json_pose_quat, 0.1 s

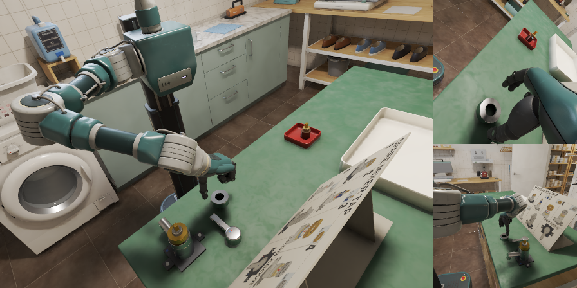R 512 -81 76, -1 -1 -100, -24 97 -1, 79, tips 15 -1 125, 24 93 126, 6 94 126, -10 40 66, -22 39 59. Camera 955 -288 602, -70 36 -62, 54 84 -12
{"arm": {"position": [0.512, -0.081, 0.076], "rotation": [0.008, 0.119, -0.993, 0.005], "gripper": 0.079, "thumb": [0.015, -0.001, 0.125], "index": [0.024, 0.093, 0.126], "middle": [0.006, 0.094, 0.126], "ring": [-0.010, 0.040, 0.066], "little": [-0.022, 0.039, 0.059]}}

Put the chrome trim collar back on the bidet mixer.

{"arm": {"position": [0.512, -0.081, 0.070], "rotation": [0.006, 0.120, -0.993, 0.005], "thumb": [0.016, 0.000, 0.125], "ring": [-0.010, 0.040, 0.065]}}
